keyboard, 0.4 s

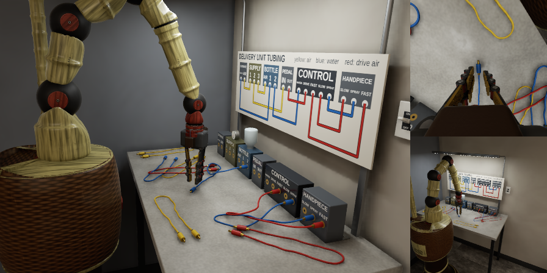R -34 458 1133, 0 100 0, -92 0 38, 24. Base. Camera 516, 0 26 97, 100 -2 0

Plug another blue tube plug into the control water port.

> f28 w3
